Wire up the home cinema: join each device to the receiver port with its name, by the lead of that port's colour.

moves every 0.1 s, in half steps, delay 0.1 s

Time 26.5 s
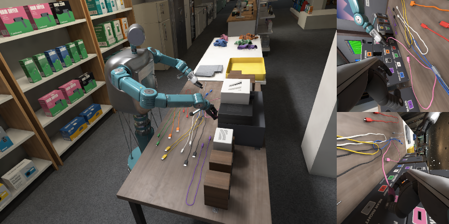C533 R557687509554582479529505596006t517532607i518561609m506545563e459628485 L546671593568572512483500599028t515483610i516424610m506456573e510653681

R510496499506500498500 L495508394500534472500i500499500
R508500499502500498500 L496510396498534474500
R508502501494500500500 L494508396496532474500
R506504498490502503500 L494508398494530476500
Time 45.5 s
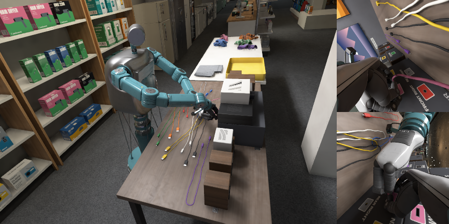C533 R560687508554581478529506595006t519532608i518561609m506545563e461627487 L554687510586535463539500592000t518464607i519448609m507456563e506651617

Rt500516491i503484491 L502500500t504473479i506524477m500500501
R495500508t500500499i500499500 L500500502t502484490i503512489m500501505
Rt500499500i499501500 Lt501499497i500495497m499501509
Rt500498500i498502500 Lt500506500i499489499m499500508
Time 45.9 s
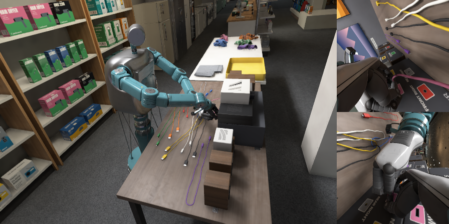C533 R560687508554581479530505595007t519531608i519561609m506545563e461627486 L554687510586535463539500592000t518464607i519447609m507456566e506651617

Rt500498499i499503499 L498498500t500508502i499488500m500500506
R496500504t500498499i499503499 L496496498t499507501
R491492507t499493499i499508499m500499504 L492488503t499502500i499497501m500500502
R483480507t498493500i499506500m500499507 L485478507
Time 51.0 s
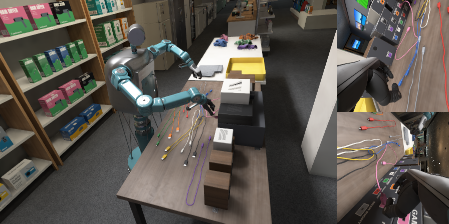C533 R553679511554581479529506596018t517524607i517570608m506543574e454638484 L547679654520596519432500573008t517469607i518436608m506456574e483615723

Re500514506
hold
hold
hold
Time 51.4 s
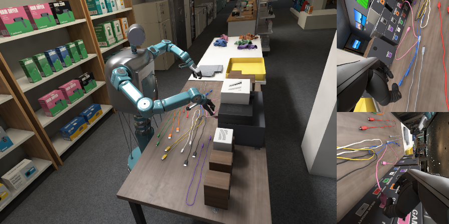C533 R553679511554581479529506595018t517524607i517570608m506543574e454643486 L547679654520596519432500573008t517469607i518436608m506456574e483616723

R490486519500510500500t500499500i500502500
R479474540500522500500
R469474559500538498500
R463482567500548498500
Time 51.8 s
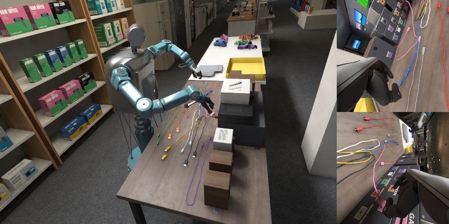C533 R551676515552581475536506593019t517523607i517571608m506543574e452642485 L547678654520596519432500573008t517469607i518436608m506456574e483615723

R464494571502554496500
R467504567502558496500
R469514561502558496500
R471520559500558496500
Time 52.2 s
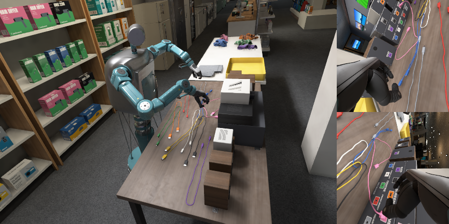C533 R543675529541580457568505573019t517523607i517572608m506543574e453647488 L547678654520596519432500573008t517469607i518436608m506456574e483615723

R473528556500558496500
R474532554500558496500
R474540550498558496500
R472546550498556498500
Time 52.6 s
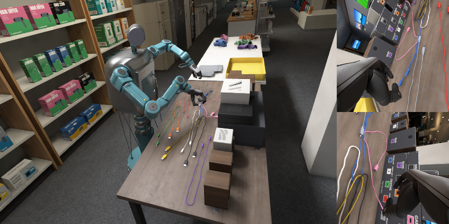C533 R536680540521580443593502538019t517523607i517572608m506543574e460657503 L547678654520596519432500573008t517469607i518436608m506456574e483616723

R474556550498554498500
R476562548496552498500
R479556542496540498500
R483544532498526498500
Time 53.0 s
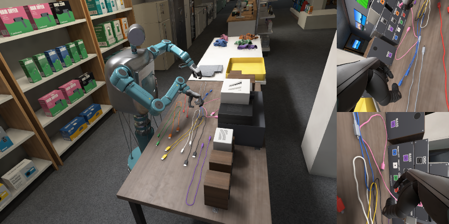C533 R529692551498578438600501498019t517523607i517572608m506543574e464664523 L547678654520596519432500573008t517469607i518436608m506456574e483616723

R491524515500514500500
R496510504500504500500
hold
R500500500
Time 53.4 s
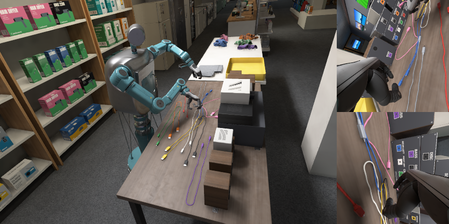C533 R527698555491578438599500485019t517523607i517572608m506543574e464666531 L547678654520596519432500573008t517469607i518436608m506456574e483615723

B501501500
B508506500
B519515500
B530523500
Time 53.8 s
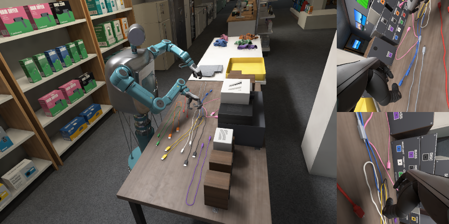C533 R528697555491578438599499486019t517523607i517572608m506543574e465666531 L548678655520596519432500573008t517469607i518436608m506456574e485615723

B534526500
B530523500
B519515500
hold
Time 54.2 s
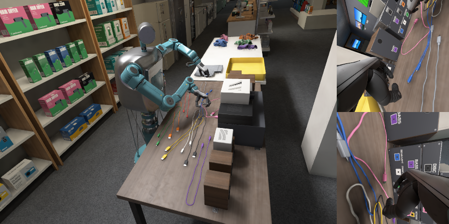C533 R545698561491578438599500486019t517523607i517572608m506543574e481666536 L565679660520596519432500573008t517469607i518436608m506456574e501616728

hold
hold
hold
hold
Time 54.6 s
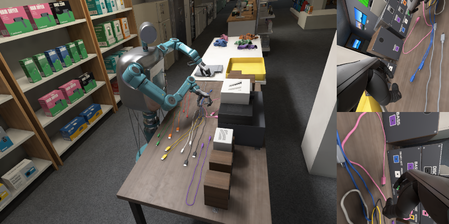C533 R546697561491578438599500486019t517523607i517572608m506543574e483666537 L566678661520596519432500573008t517469607i518436608m506456574e503615729

hold
hold
R516504495
R533508487
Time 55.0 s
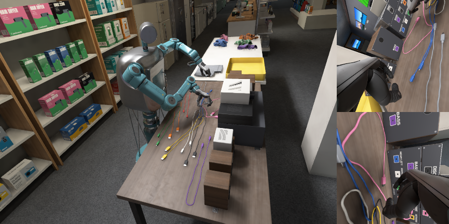C533 R546697561491578438599500486019t517523607i517572608m506543574e483666537 L567678661520596519432500573008t517469607i518436608m506456574e503615729

R547510482e524474496
R551510482e531462491
R545508484e530462494
R533506487e522470496
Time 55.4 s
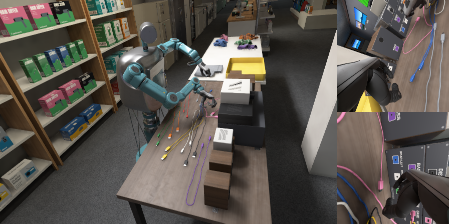C533 R555700558491577437599500485019t517523607i517572608m506543574e487661536 L567678661520596519432500573008t517469607i518436608m506456574e503615729

R519504492e512484497
hold
hold
hold
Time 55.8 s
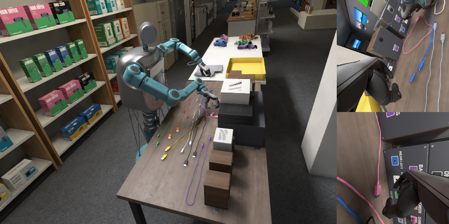C533 R560701556491578438599500486019t517523607i517572608m506543574e490657536 L567679661520596519432500573008t517469607i518436608m506456574e503616729

hold
hold
R502518500e504496502
R504536502500502500500e507492507
R504546502e507494511
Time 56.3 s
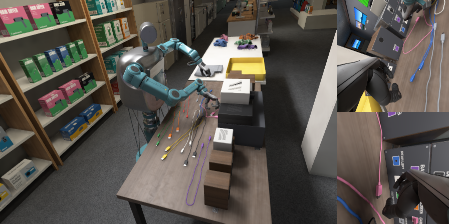C533 R560703556491578438599500485019t517523607i517572608m506543574e491657536 L567678661520596519432500573008t517469607i518436608m506456574e503615729

R504546502e505496512
R502538500e501500510
R500528500e499504508
R500516500
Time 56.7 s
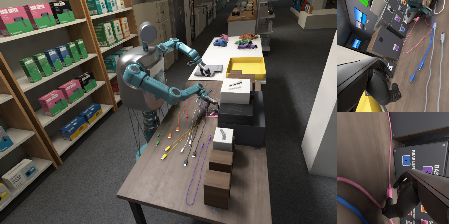C533 R561712556490578438599500485019t517523607i517572608m506543574e492656539 L567678661520596519432500573008t517469607i518436608m506456574e503615729

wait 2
Rt500499500
Rt500503500i500497500
R500500498t500505500i500495500
Ri500495500
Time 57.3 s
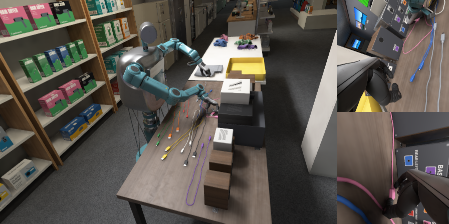C533 R561713556491578438599500485018t517524607i517570608m506543574e491657539 L567678661520596519432500573008t517469607i518436608m506456574e503615729

R500500498i501495500
Ri501495500
Rt500502500i501494500
Rt500503500i500494500
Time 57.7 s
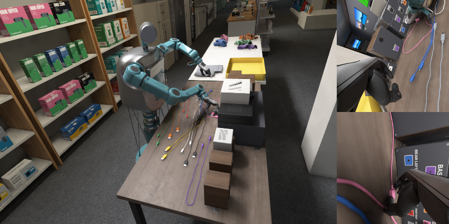C533 R561713556491578438599500485011t517528607i518564608m506543574e491657539 L567678661520596519432500573008t517469607i518436608m506456574e503615729

R498500500t501504498i501495497
R498496500t502516492i503485491m500500498
R500474498t502522488i504480487m500500497
R500450498500494500500t502517492i503484492m500500497
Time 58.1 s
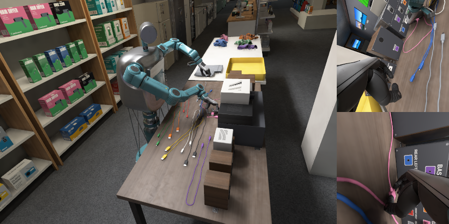C533 R560712556490578438599500485007t518530606i518560607m506543573e491657538 L567679661520596519432500573008t517469607i518436608m506456574e503615729

R497428490500480500500t501513494i502487494m500500497
R492416479500466500500t501515492i502486492m500500497
R485418467500456500500t502518490i504484490m500500497
R483426459500452500500t502520488i504481488m500500497e473460390
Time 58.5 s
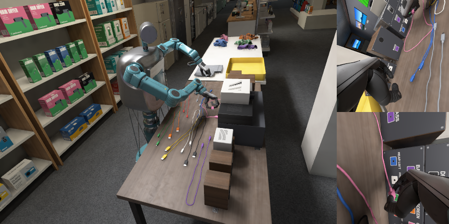C533 R560696553502578437600499503006t518531607i518560608m506543569e491653527 L567678661520596519432500573008t517469607i518436608m506456574e503615729

R480434455500450502500t503523485i505479485m500500497
R480440453498448502500t503525483i506477483m500500497
R480446451500448500500t503528481i506475481m500500497
R478450452500448500500m500501498
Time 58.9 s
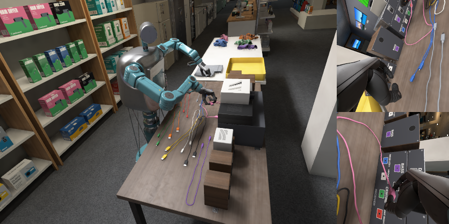C533 R556683544525578442592500540006t518531607i518560608m506543565e483644504 L567679661520596519432500573008t517469607i518436608m506456574e503615729

R478452450500448502500m500501498
R478452450500448502500t503527480m500501499
R477454446500450500500
R475454440500450500500
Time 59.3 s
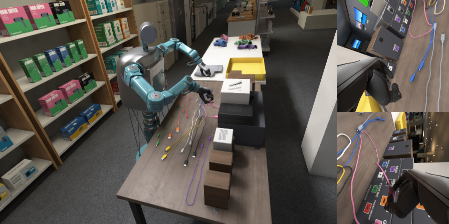C533 R552672533545578456570501572006t518531608i518561608m506544563e468634485 L567679661520596519432500573008t517469607i518436608m506456574e503615729

R473456434500450502500
R470458430502454502500
R475464436502464500500
R482474447500476500500
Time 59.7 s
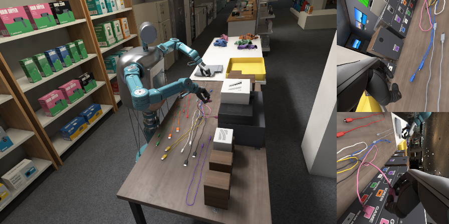C533 R547663520557578474541500591006t518532608i518561608m506545563e451622475 L567678661520596519432500573008t517469607i518436608m506456574e503615729

R489488469500488500500t503526481m500501499
Rt502522484i505478484m500501498
Rt502519487i504481487m500501498
Rt501515490i503484490m500501498
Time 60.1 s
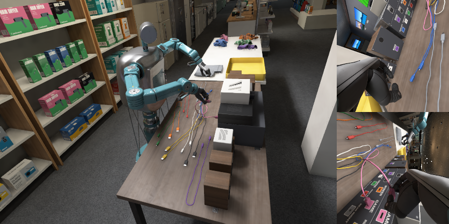C533 R545660515560577479534500594006t518532608i518561608m506545562e445620473 L567678661520596519432500573008t517469607i518436608m506456574e503615729

Rt501512492i503486492m500500499
Rm500500501
hold
hold
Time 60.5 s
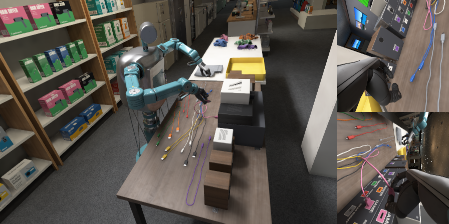C533 R545660515559578479534500594006t517532607i524560609m506546561e445620473 L567678661520596519432500573008t517469607i518436608m506456574e503615729

hold
hold
hold
hold
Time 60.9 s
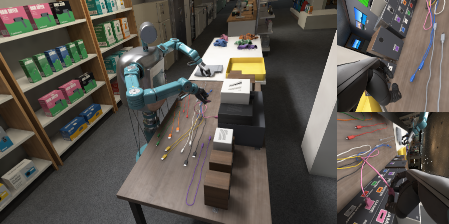C533 R545660515559578479534500594006t517532607i525560608m506546562e445620473 L567678661520596519432500573008t517469607i518436608m506456574e503615729

Rt504512493i496486491m500499501
hold
hold
hold
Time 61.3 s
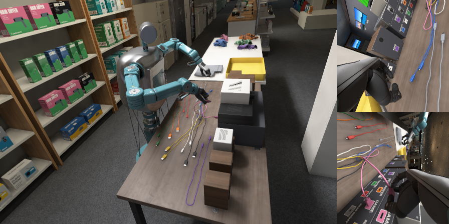C533 R545660515559578479534500594006t518532607i523560608m506545563e445620473 L567678661520596519432500573008t517469607i518436608m506456574e503615729

hold
hold
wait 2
R507506489498498500500t504512493e508494501 L497490482502502498500t500502500i499498500
R516514477496498500500 L491480463504506496500t500508500i499493500
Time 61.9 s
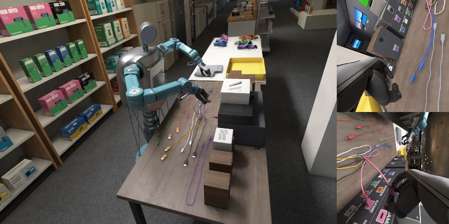C533 R545660515559578479534500594006t518532607i523560608m506545563e445620473 L567678660520596519432500573008t517470607i518436608m506456574e503615729

R523518468 L487472443505510494500t499513501i498488499
R525522466496500502500 L486464429507514491500t498514503i498487502
R523524468496498500500 L483456417507518489500t498510502
R520526474496498500500 L481454409509520487500t499505501
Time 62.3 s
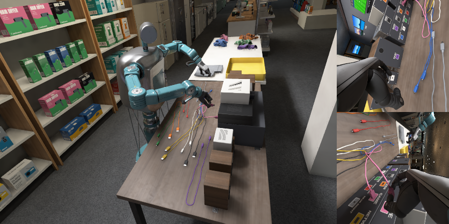C533 R550664508559577477533503594006t519532607i523560609m506545563e448620474 L564671647527594521438500579028t516483609i516423609m506456574e509620725

R517526483496500500500 L478454403511524483500
R515524489496500500500 L478456401510526481500
R515516493 L480464399510528481500e571526414
R514506495498500500500 L478476397510530479500e565522406
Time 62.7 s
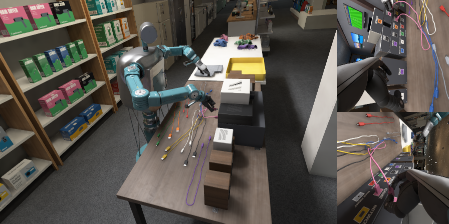C533 R554670505559577475532505595006t519532607i523560608m506545563e451622475 L561662627542588522453500588032t515486609i515421610m506456574e524629711

R512502497t504512493i499485490 L477488395510530477500e556522403
R510500497 L475496396508532475500
R508500497t503512494i500486491 L475500394506532475500
R506498498i503488493 L475500394504532476500
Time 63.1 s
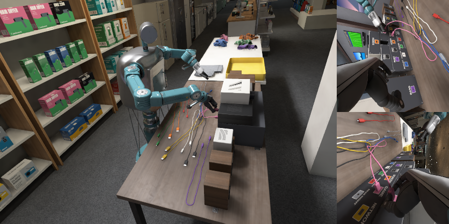C533 R556670504559577475532506595006t523531607i518560608m506545563e454623476 L557659604561578516475500597032t515486609i515421610m506456574e537634691

R504498498504500498500t500514493i503487492 L475500394502532474500
R504496500508500495500t500517491i504484490 L477502395502534474500
R504500502502500498500t499519489i503481487 L477502395500534474500
R504504500494500502500t500522487i505479486 L477502395498532476500e504504427
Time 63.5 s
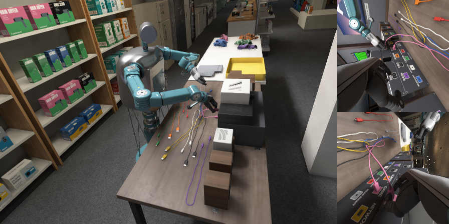C533 R557670504560577477532503595006t523531607i518560608m506545563e453624476 L552658580577564502499499600032t515486609i515421610m506456574e541638672

R504504498490500505500t500525485i506477484 L477502395496530476500e500502428
R502504496490500503500t500527482i506475481 L477500395496530476500e496504430
R502500494498500500500 L477502393494528478500e492506430
R501496492506500498500 L477502393495526482500e488504431
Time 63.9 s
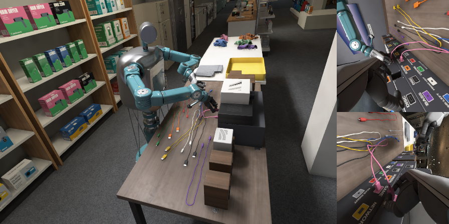C533 R556670504559576473532509594006t523531607i518560608m506545563e455623476 L548658557585549483520499598033t515486609i515421610m506456574e542639656

R504496496 L477504395495524484500e484504431
R506500500 L480506399493522485500e483504433
R508500501 L483510409493518489500
L485510419495512492500
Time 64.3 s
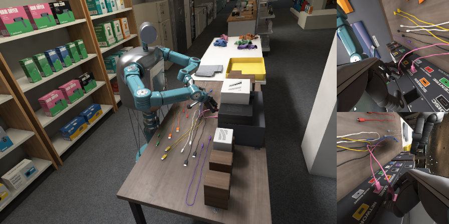C533 R556670504559577475532506594006t524531607i518560608m506545563e454623476 L543658534587537467536500593033t515486609i515421610m506456574e539640640

L489510437498506496500
R504500498t498527482i506475480 L492508452
L496506474
hold
